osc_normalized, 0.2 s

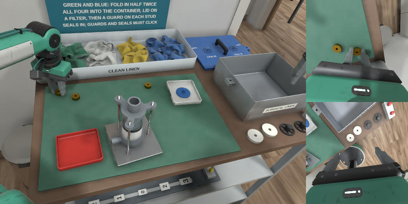R 571 -219 260, 0 0 -100, 0 -100 0, 110. L 600 526 27, 1 -2 -100, 11 99 -2, 23. Base. Camera 77 190 591, 70 1 -72, 13 -98 12

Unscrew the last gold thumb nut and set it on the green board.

[0.000, 0.000, 0.000, 0.000, 0.000, 0.000, -1.00, -0.003, -0.002, -0.023, 0.009, 0.000, -0.015, 0.76, 0.000, 0.000, 0.000]
